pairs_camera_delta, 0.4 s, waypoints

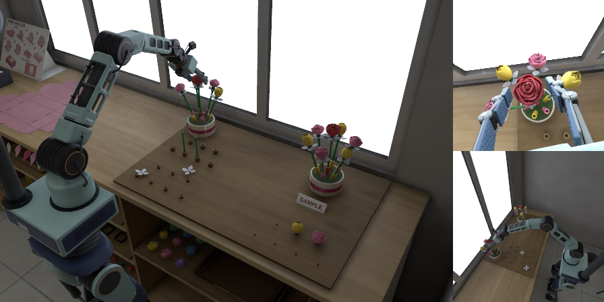R -129 -314 1878, 31 27 91, 90 23 -37, 69. Base. Camera 1152, -3 -80 -60

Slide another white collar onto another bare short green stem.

position x=-2 y=-3 z=-7 rotation rx=-0.1 ry=-0.1 rz=+0.1 grip=+1 | base forward=+0 left=+0 turn_left=+0.0
